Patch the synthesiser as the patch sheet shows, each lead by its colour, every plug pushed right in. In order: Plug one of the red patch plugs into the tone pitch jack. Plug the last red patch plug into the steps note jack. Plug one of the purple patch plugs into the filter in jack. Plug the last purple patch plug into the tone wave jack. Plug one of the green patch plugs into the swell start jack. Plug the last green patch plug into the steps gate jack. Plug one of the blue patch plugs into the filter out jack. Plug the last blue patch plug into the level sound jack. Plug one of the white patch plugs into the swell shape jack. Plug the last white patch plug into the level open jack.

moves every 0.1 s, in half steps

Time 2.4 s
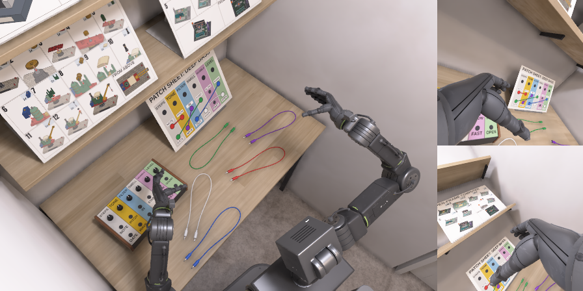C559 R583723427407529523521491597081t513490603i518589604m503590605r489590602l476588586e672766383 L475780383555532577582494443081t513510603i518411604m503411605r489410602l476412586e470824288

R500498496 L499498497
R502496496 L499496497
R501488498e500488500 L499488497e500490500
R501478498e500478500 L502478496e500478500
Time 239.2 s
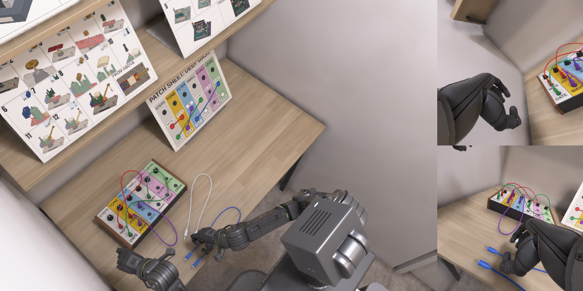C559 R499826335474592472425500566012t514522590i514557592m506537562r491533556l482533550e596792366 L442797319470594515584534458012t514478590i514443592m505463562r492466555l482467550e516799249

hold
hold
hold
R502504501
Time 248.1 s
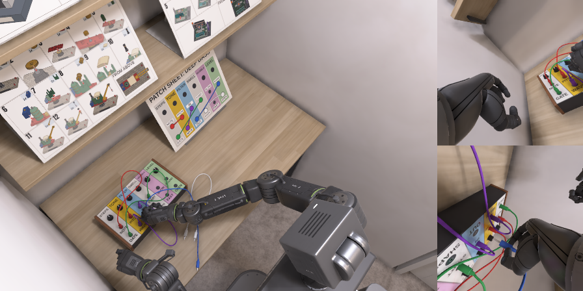C559 R449817369435537566429501430001t516529590i516547591m506538552r491537547l482535543e562777375 L442797318470594515584534458012t514478590i514443592m505463562r492466555l482467550e516799249

R502504501t501510495i502490494r500500499l500500499
Rt501508496i502492496
hold
hold
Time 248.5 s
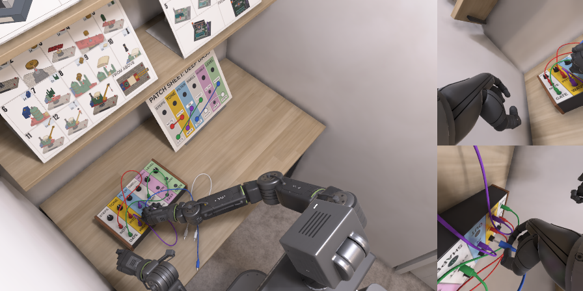C559 R448818370435537566429500430001t516528590i517547592m506538552r491536546l482535542e562777375 L442797318470594515584534458012t514478590i514443592m505463562r492466555l482467550e516799249

hold
hold
R502504501501500503500
R501514503502500505500
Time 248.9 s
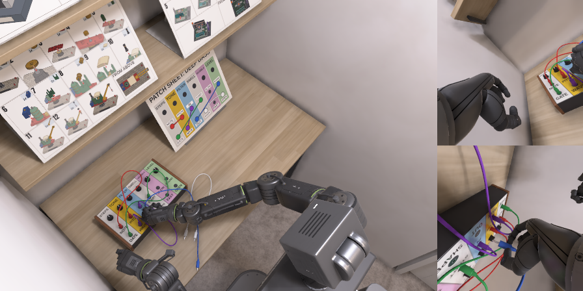C559 R448818370435537566429500430002t516528590i518547592m506538552r491536546l481535542e562778374 L442797318470594515584534458012t514478590i514443592m505463562r492466555l482467550e516799249

R500526504503500508500i499491495l500500501
R502532505503500508500e504530460
R503532503
R504524502i501492495
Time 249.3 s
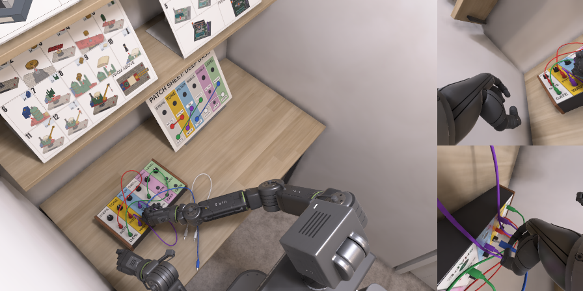C559 R448822371433534566429498430002t516528590i515547592m506538552r491536546l481535543e563782369 L442797318470594515584534458012t514478590i514443592m505463562r492466555l482467550e516799249

hold
hold
R503500499
hold
hold
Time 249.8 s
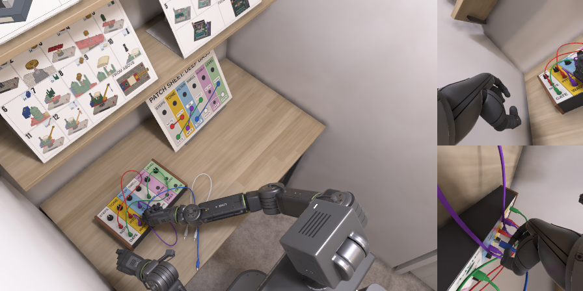C559 R448824371433533567429498430001t516528590i515547592m506538552r491536546l481535543e563783367 L442797318470594515584534458012t514478590i514443592m505463562r492466555l482467550e516799249

R500500500501500503500
R500504500499500506500
R500506500
R503510499
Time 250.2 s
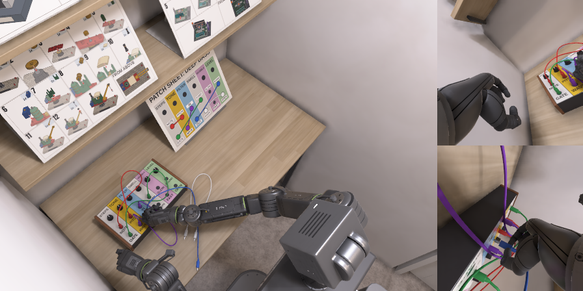C559 R448825371433532566429497430001t516528590i515547592m506538552r491536546l481535543e564785364 L442797318470594515584534458012t514478590i514443592m505463562r492466555l482467550e516799249

R503510499500500500500
R503508499
hold
Rt502510496i502491495
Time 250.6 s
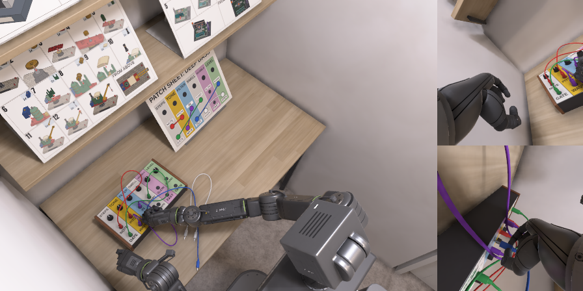C559 R448826371432532566429496429001t515528590i515547591m506538552r491536546l481535543e563786362 L442797318470594515584534458012t514478590i514443592m505463562r492466555l482467550e516799249

Rt502512495i502489493
Rt503513493i503487491
Rt503515492i502485489
Rt503517490i502483487
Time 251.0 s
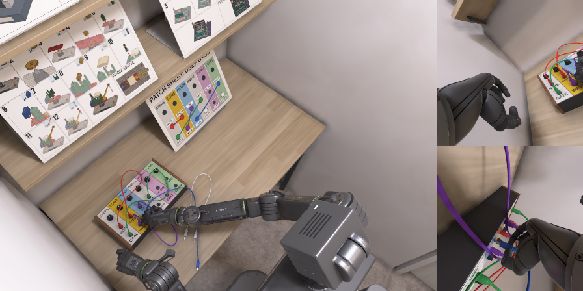C559 R448826370432532566429496429001t515529590i516547591m506538552r491536546l481535543e563786362 L442797318470594515584534458012t514478590i514443592m505463562r492466555l482467550e516799249

Rt504519489i504482487
hold
R502502501
R499502502
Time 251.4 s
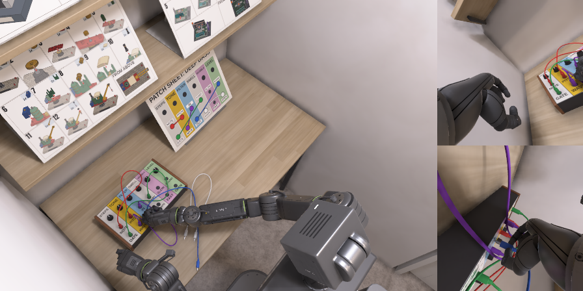C559 R448826371432532566429496429001t515529590i515547591m506538552r491536546l481535543e563786362 L442797318470594515584534458012t514478590i514443592m505463562r492466555l482467550e516799249

R500502500
R503502497
R507502499
R508502501
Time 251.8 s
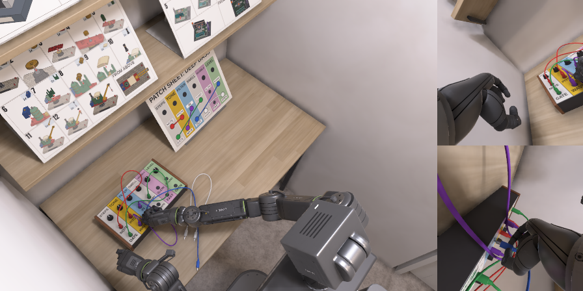C559 R448826370432532566429496430001t515529590i515547591m506538552r491536546l481535543e563786362 L442797318470594515584534458012t514478590i514443592m505463562r492466555l482467550e516799249

R506502502
hold
R502502501
hold
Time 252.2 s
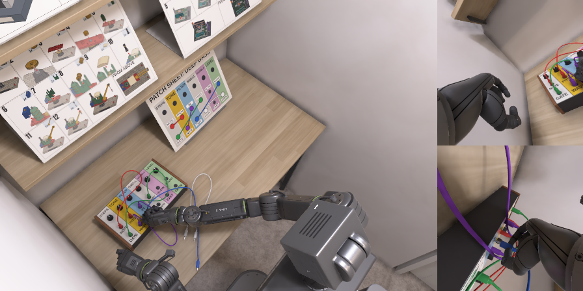C559 R448826371432532566429496429001t515529590i515547591m506538552r491536546l481535543e564786362 L442797318470594515584534458012t514478590i514443592m505463562r492466555l482467550e516799249

hold
hold
R502498501
R502494501
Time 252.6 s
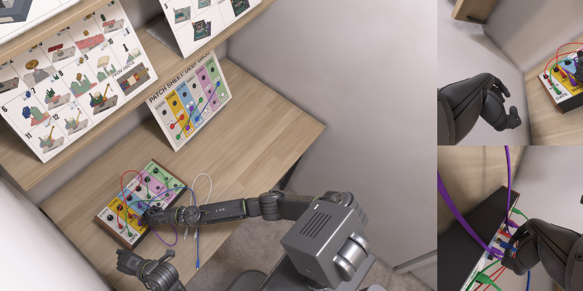C559 R448826371432532566429496430001t515529590i515547591m506538552r491536546l481535543e563786362 L442797318470594515584534458012t514478590i514443592m505463562r492466555l482467550e516799249

R502490501
R503488499
R503486499t502514492i503486490
R505488498t501509495i502490494m500500499l500500499
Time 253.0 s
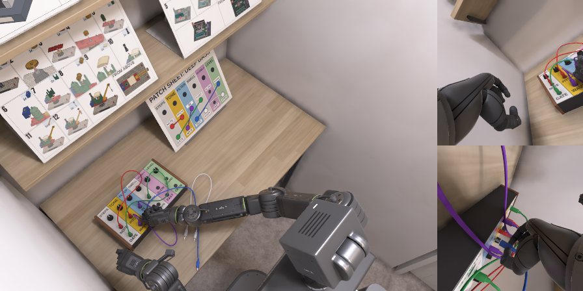C559 R448825371433532566429497430001t516529590i516547591m506538552r491536546l481535543e564785364 L442797318470594515584534458012t514478590i514443592m505463562r492466555l482467550e516799249

Rt501508496i502492495
R506500501l501500500
R504506500i501491495m500500501
R504510500
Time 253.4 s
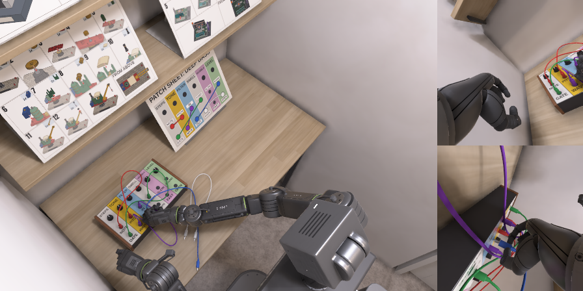C559 R448825371432532566429497430002t516528590i519547592m506538552r491536546l482535542e564785365 L442797318470594515584534458012t514478590i514443592m505463562r492466555l482467550e516799249

R503510499
R503508499i497490493
hold
Rt503511495i497489492
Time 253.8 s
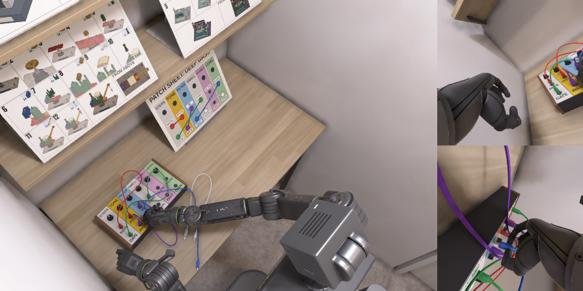C559 R448826371432532566429497429002t514528590i518546591m506538553r491536546l482535542e564786363 L442797318470594515584534458012t514478590i514443592m505463562r492466555l482467550e516799249

Rt505513493i500488492
Rt505515492i501486491
Rt505517491i502485490
Rt505519489i503484489
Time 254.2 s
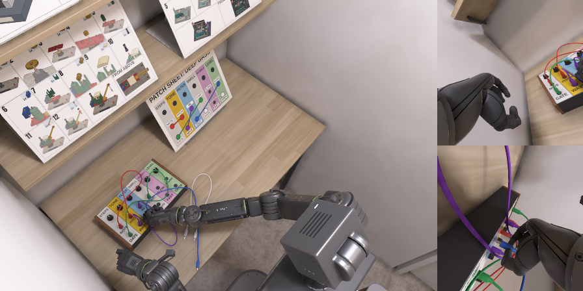C559 R448826371432532566429497430001t515528590i516546591m506538553r491536546l482535542e564786363 L442797318470594515584534458012t514478590i514443592m505463562r492466555l482467550e516799249

Rt505520489i504484488
Ri504483488
hold
R503496499
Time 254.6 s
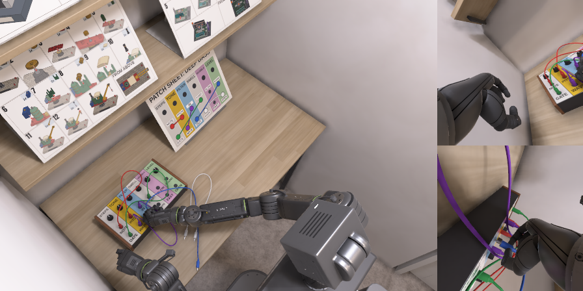C559 R448826371432532566429497430001t515528590i516546591m506538553r491536546l482535542e564786363 L442797318470594515584534458012t514478590i514443592m505463562r492466555l482467550e516799249

R501492498
R501488498
R501486498
R498486499t502515492i503487491
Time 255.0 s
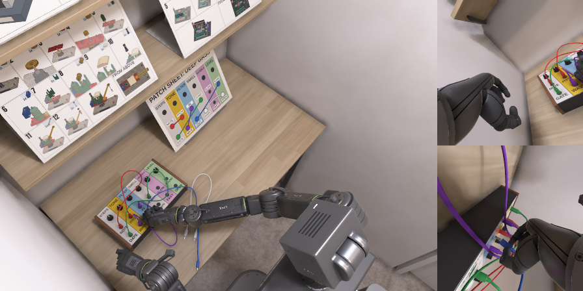C559 R448825371432532566429497430001t518529590i516547591m506538553r491536546l482535542e564785364 L442797318470594515584534458012t514478590i514443592m505463562r492466555l482467550e516799249

R496492498t501510495i502491494m500500499
R494496498t500507496i502492495
R496502498
R498506499
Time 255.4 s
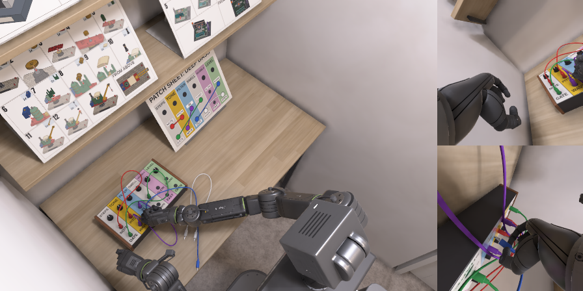C559 R447824371432532566429497430001t518528590i517547592m506538552r491536546l482535542e563785364 L442797318470594515584534458012t514478590i514443592m505463562r492466555l482467550e516799249

R501510498
R503510499
R503508499
Rt500509496i500490493m500500501
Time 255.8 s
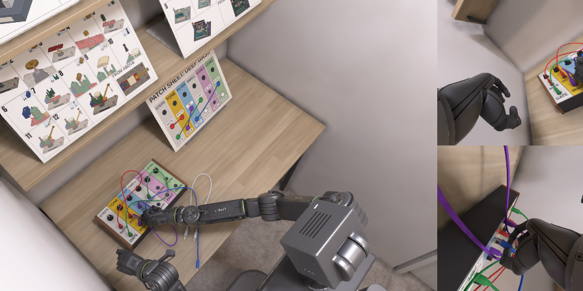C559 R447826371432532566429496429002t517528590i518547592m506538552r491536546l482535542e563786361 L442797318470594515584534458012t514478590i514443592m505463562r492466555l482467550e516799249

Rt501512495i500488492
Rt502514494i501487491
Rt503515492i503486490
Rt503517491i503484489
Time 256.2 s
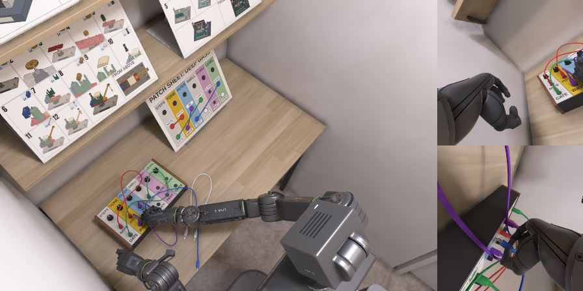C559 R447826371432532566429496430001t516529590i516547591m506538553r491536546l482535542e562786361 L442797318470594515584534458012t514478590i514443592m505463562r492466555l482467550e516799249

Rt503519489i504483487
Ri504483488
R503500499
R504496500
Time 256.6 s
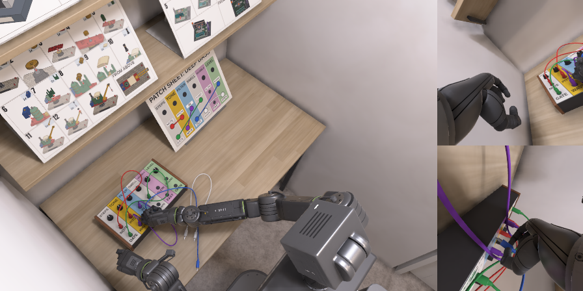C559 R447826371432532566429496430001t516529590i516547591m506538553r491536546l482535542e562786361 L442797318470594515584534458012t514478590i514443592m505463562r492466555l482467550e516799249

R504490500
R506484501
R506480501t502516491i504484489
R506484501t501512494i503488492m500500499
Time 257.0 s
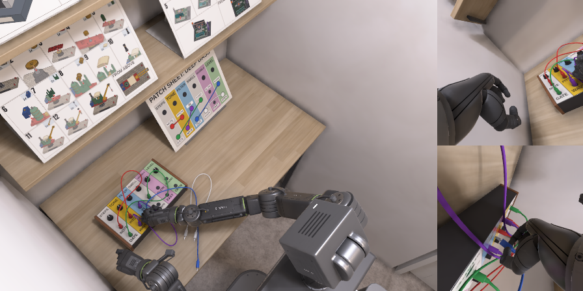C559 R447824371432532566429497430001t517529590i516547591m506538553r491536546l482535542e563785364 L442797318470594515584534458012t514478590i514443592m505463562r492466555l482467550e516799249

Rt500507497i501492495
Ri502492495
hold
R503498499m500500501
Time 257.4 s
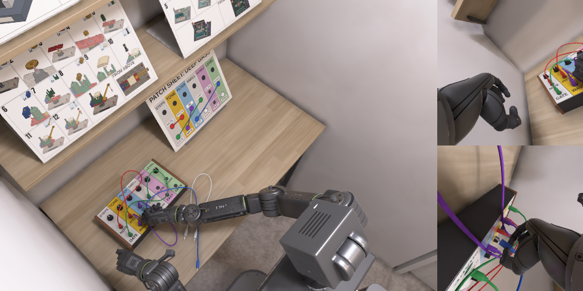C559 R448824371432532566429497430001t517528590i517547591m506538552r491536546l482535542e564784365 L442797318470594515584534458012t514478590i514443592m505463562r492466555l482467550e516799249

hold
hold
R504502500503500497500
R506506502507500494500
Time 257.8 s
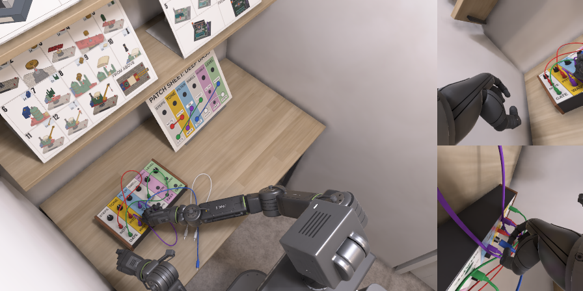C559 R448824371433532567429498430001t517528590i518547591m506538553r491536546l482535542e564784365 L442797318470594515584534458012t514478590i514443592m505463562r492466555l482467550e516799249

R505510504508500492500
R505512504507500494500
R504514502504500495500
R503512499
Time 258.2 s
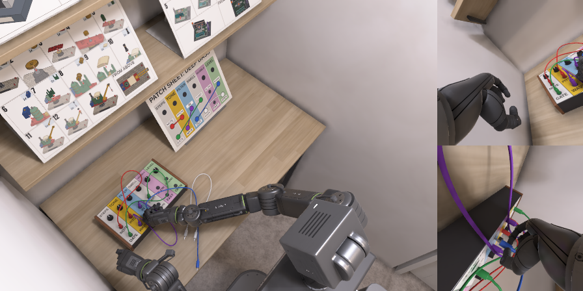C559 R448826372434532568429502430001t517528590i518547591m506538553r491536546l482535542e563783366 L442797318470594515584534458012t514478590i514443592m505463562r492466555l482467550e516799249

R503508499
Rt502510495i500489493
Rt503513494i501487492
Rt503514492i501486490
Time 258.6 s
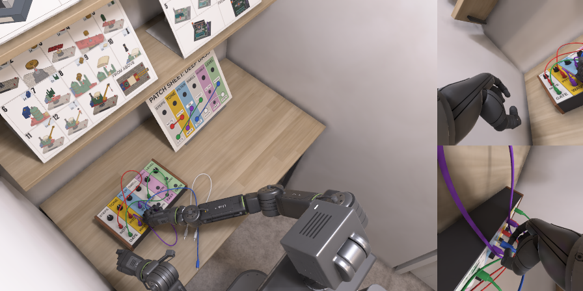C559 R448826371434532568429503429001t515529590i516547591m506538553r491536546l482535542e562783366 L442797318470594515584534458012t514478590i514443592m505463562r492466555l482467550e516799249

Rt504516491i503484489
Rt504518490i504483488
Rt504519489i504482487
hold
R503500499
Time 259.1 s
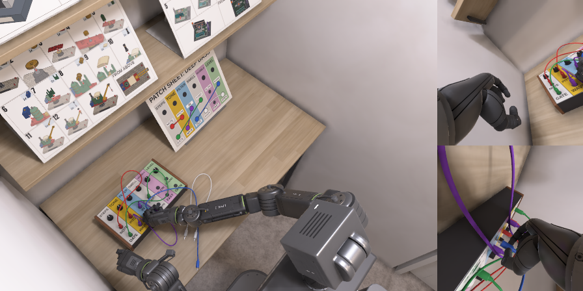C559 R448826371434532568429503429001t515529590i516547591m506538553r491536546l482535542e562783366 L442797318470594515584534458012t514478590i514443592m505463562r492466555l482467550e516799249

R502498501
R502494501
R502490501
R503486499
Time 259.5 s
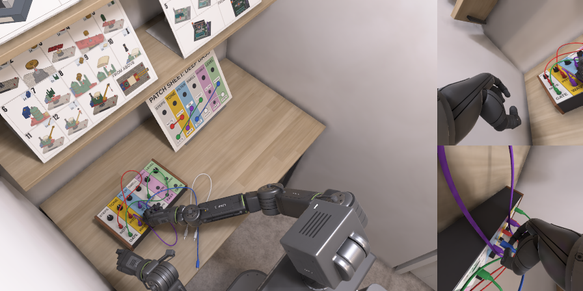C559 R448826372434532568429503430001t516529590i516547591m506538553r491536546l482535542e562783367 L442797318470594515584534458012t514478590i514443592m505463562r492466555l482467550e516799249

R502486496t503517491i504484489
Rt502512494i503488492m500500499
R502496496t501508496i502492495
R502502496
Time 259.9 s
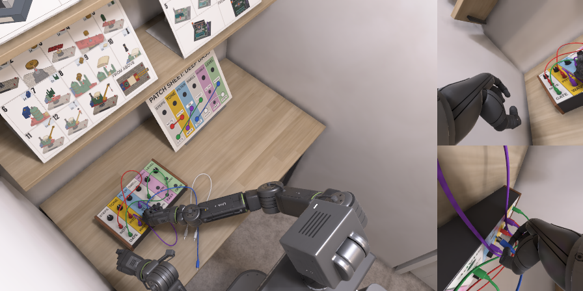C559 R448825371434532568429503430001t518529590i516547591m506538552r491536546l482535542e563782368 L442797318470594515584534458012t514478590i514443592m505463562r492466555l482467550e516799249

R502506496
R503508497t499508496i500491494m500500501
R503510499
hold
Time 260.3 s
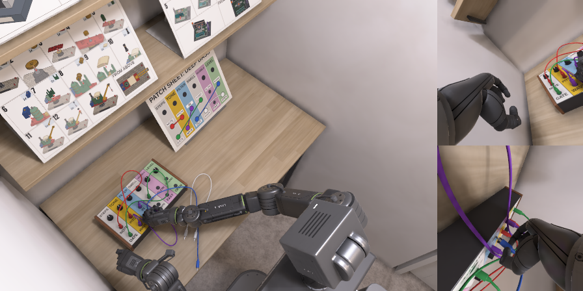C559 R448826371434532568429503430001t518528590i516547591m506538552r491536546l482535542e562783366 L442797318470594515584534458012t514478590i514443592m505463562r492466555l482467550e516799249

R503504499
Rt501510495i502490494
Rt501512494i503488492
Rt501514493i503486491
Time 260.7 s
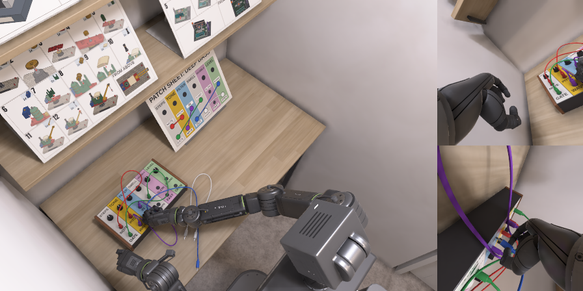C559 R448826371434532568429503429001t517528590i516547591m506538553r491536546l482535542e562783366 L442797318470594515584534458012t514478590i514443592m505463562r492466555l482467550e516799249

Rt501516492i503484489
Rt502518490i504483488
Rt502519489i504483487
hold
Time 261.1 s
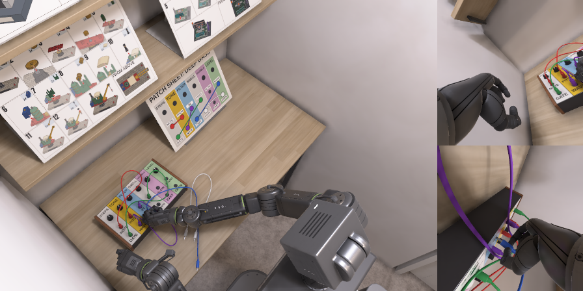C559 R448826371434532568429503429001t516529590i516547591m506538553r491536546l482535542e562783366 L442797318470594515584534458012t514478590i514443592m505463562r492466555l482467550e516799249

R504500500i504482487
R504496500
R504492502
R502490501
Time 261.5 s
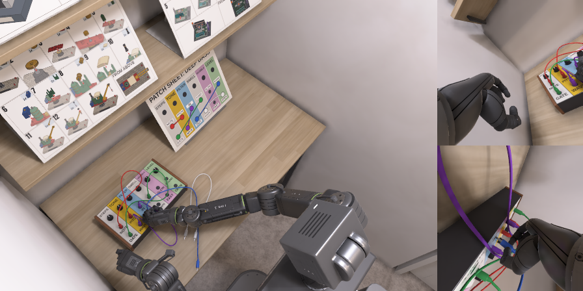C559 R448826371434532568429503430001t517529590i516547591m506538553r491536546l482535542e563783366 L442797318470594515584534458012t514478590i514443592m505463562r492466555l482467550e516799249

R502488501t501514493i503485490
R504490502t500509496i502490494m500500499
R505494504t500507497i502491495
R504498506
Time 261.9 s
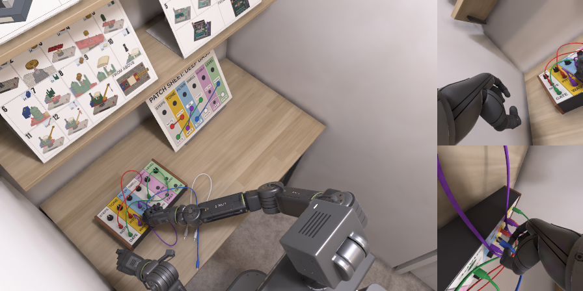C559 R448825371434532568429503430001t517528590i518547592m506538552r491536546l482535542e563782368 L442797318470594515584534458012t514478590i514443592m505463562r492466555l482467550e516799249

R502504505i501491494
R503508503
R502510501
R503508499
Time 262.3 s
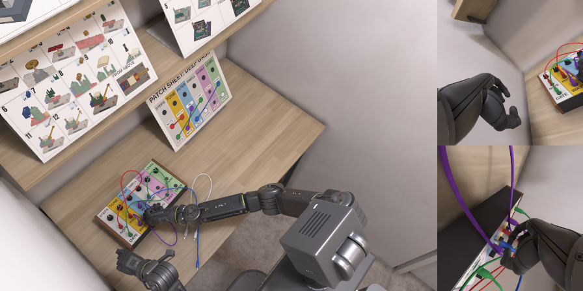C559 R448826372434532568429503430001t516528591i518547591m506538552r491536546l482535542e563783367 L442797318470594515584534458012t514478590i514443592m505463562r492466555l482467550e516799249

hold
R503504499t502510495i500490493m500500501
Rt502512494i500488492
R503502499t503514493i501487491
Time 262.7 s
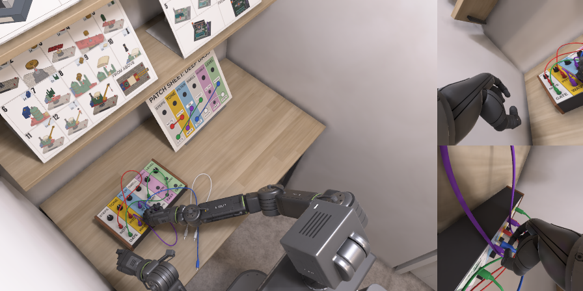C559 R448826372434532568429503430002t515528590i516547591m506538552r491536546l482535542e563783366 L442797318470594515584534458012t514478590i514443592m505463562r492466555l482467550e516799249

Rt504516491i503486490
Rt504518490i503484488
Rt505520488i504483487
hold
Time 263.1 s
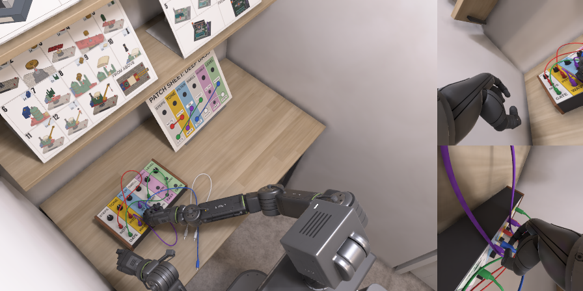C559 R448827372434532568429503430001t515528590i516547591m506538553r491536546l482535542e563783366 L442797318470594515584534458012t514478590i514443592m505463562r492466555l482467550e516799249

hold
R503496499t504519489
R503492499
R503490499
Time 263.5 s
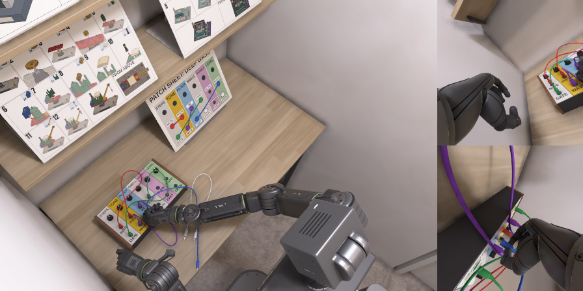C559 R449826372434532568429503430001t517529590i516547591m506538553r491536546l482535542e563783366 L442797318470594515584534458012t514478590i514443592m505463562r492466555l482467550e516799249

R501488498t503517491i504484489
R502488496t501512494i503488492m500500499
R502492494t500507497i501492495
R501496494i502492495
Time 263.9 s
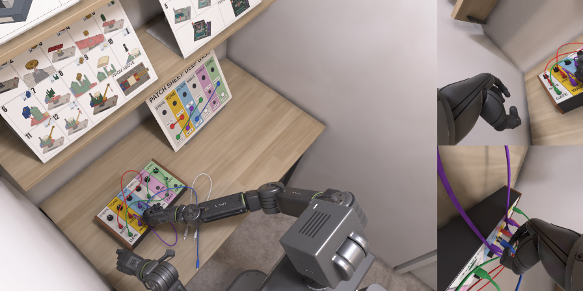C559 R448825371434532568429503430001t517529590i515547591m506538552r491536546l482535542e563783368 L442797318470594515584534458012t514478590i514443592m505463562r492466555l482467550e516799249

R501502494
R502506496
R501508498
R503510499
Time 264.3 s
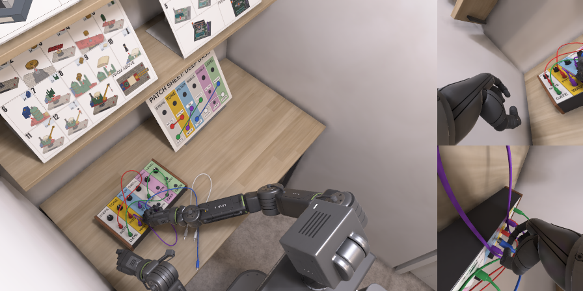C559 R448826371434532568429503430001t517528590i518547592m506538552r491536546l482535542e563783366 L442797318470594515584534458012t514478590i514443592m505463562r492466555l482467550e516799249

hold
hold
Rt502510495i500489493m500500501
Rt503512494i501487492
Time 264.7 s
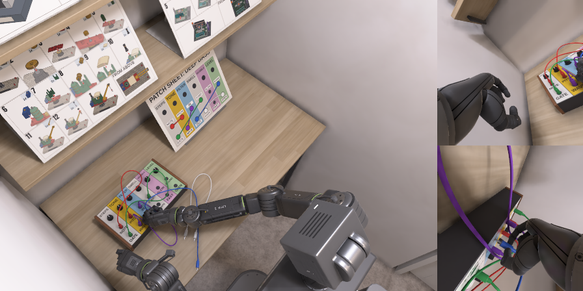C559 R448826371434532568429503429001t516528590i517547591m506538552r491536546l482535542e562784365 L442797318470594515584534458012t514478590i514443592m505463562r492466555l482467550e516799249

Rt503514492i501486490
Rt503516491i502484489
R503502499t503518490i504483488
Rt503519489i504482487
hold
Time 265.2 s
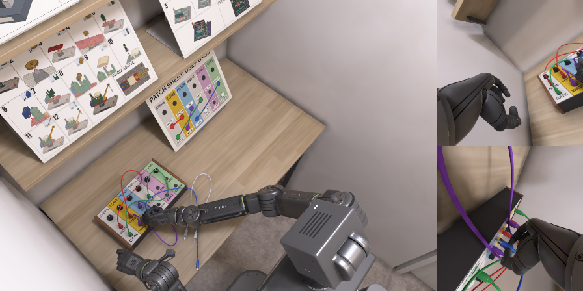C559 R448827371434532568429503429001t515529590i516547592m506538553r491536546l482535542e562784365 L442797318470594515584534458012t514478590i514443592m505463562r492466555l482467550e516799249

hold
R500502500
hold
hold
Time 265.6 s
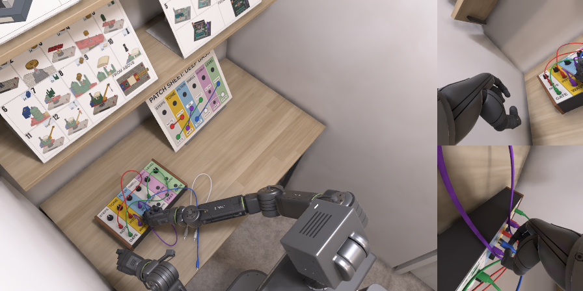C559 R448827371434532568429503429001t515529590i515547592m506538553r491536546l482535542e562783365 L442797318470594515584534458012t514478590i514443592m505463562r492466555l482467550e516799249

R505500498
R507500499
R506500501
hold
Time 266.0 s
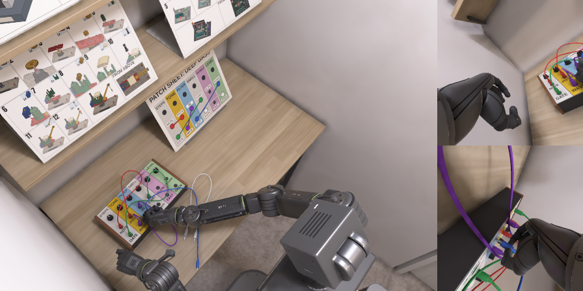C559 R448827371434532568429503429001t515529590i515547592m506538553r491536546l482535542e562784365 L442797318470594515584534458012t514478590i514443592m505463562r492466555l482467550e516799249

R502502501
hold
hold
hold
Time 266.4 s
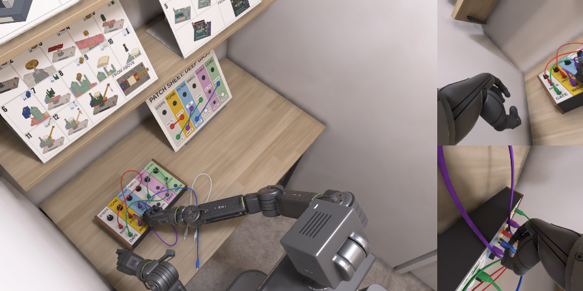C559 R448827371434532568429503429001t515529590i515547592m506538553r491536546l482535542e562784365 L442797318470594515584534458012t514478590i514443592m505463562r492466555l482467550e516799249

R503498499
R503494499
R503490499
R503488499
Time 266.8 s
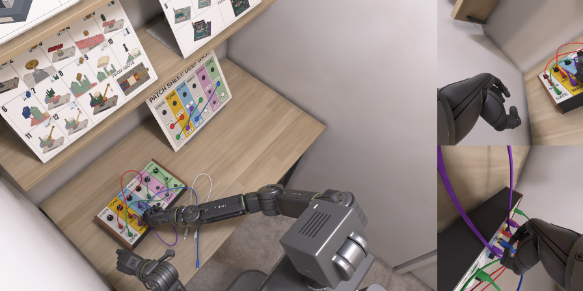C559 R448826371434532568429503430001t517529590i516546592m506538553r491536546l482535542e562783366 L442797318470594515584534458012t514478590i514443592m505463562r492466555l482467550e516799249

R500488500t502514492i503486489
R498490499t501510495i502490493m500500499
R497494503t501508497i502492495
R495498502
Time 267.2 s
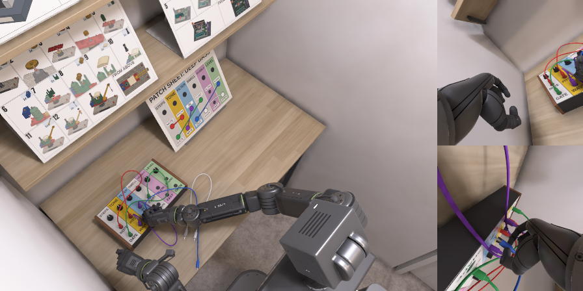C559 R448825371434532568429503430001t517528590i518547592m506538552r491536546l482535542e562783367 L442797318470594515584534458012t514478590i514443592m505463562r492466555l482467550e516799249

R497504503i500491494
R500508500
R503510499
R503510499
